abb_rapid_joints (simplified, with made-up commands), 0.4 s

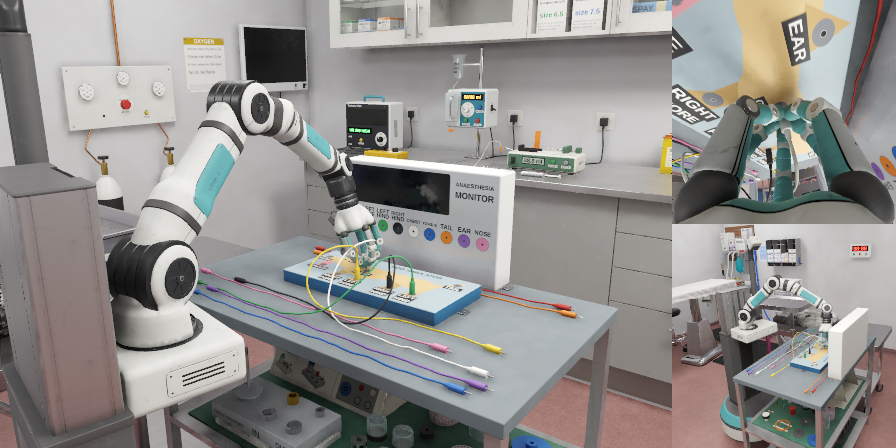R joints -23 39 81 -22 59 95, 673 177 58, 17 -28 -95, 47 -82 32, 7, tips 0 -12 143, 11 -4 143, 7 9 143, -7 9 143, -10 -4 142. Torso joints 602. Base. Camera -259 -909 537, 59 77 -26, 79 -61 -2
MoveAbsJ [-23.2,39.0,81.4,-21.8,58.8,94.5], v10, fine, tool0;
g_MoveTo 7.4;
Set_thumb [0.0,-12.2,143.1];
Set_index [11.0,-3.9,142.7];
Set_middle [7.4,9.1,142.5];
Set_ring [-7.0,8.6,142.6];
Set_little [-10.2,-4.0,142.2];
Set_torso [602.3];
Set_base [0.0,0.0,0.0];

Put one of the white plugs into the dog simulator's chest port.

MoveAbsJ [-23.1,40.7,81.9,-22.3,56.8,95.4], v40, fine, tool0;
g_MoveTo 29.9;
Set_thumb [0.0,15.3,120.3];
Set_index [-25.8,7.9,105.0];
Set_middle [-15.7,-21.9,104.4];
Set_ring [15.7,-22.1,104.8];
Set_little [25.4,8.9,105.4];
Set_base [-0.1,0.0,0.0];
